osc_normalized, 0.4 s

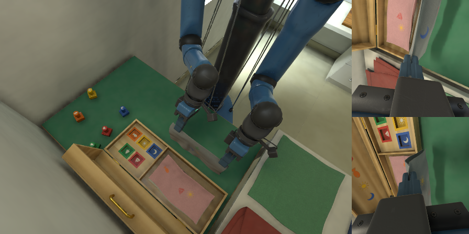R 508 82 179, 45 -1 -89, -89 1 -45, 2. L 509 282 179, 47 -1 -88, -88 1 -47, 3. Base. Camera 757 223 804, -39 -25 -89, -63 78 6

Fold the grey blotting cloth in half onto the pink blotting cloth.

[0.372, 0.225, 0.019, -0.006, -0.030, -0.001, 0.93, 0.369, 0.227, 0.015, 0.004, -0.021, 0.000, 0.92, 0.000, 0.000, 0.000]
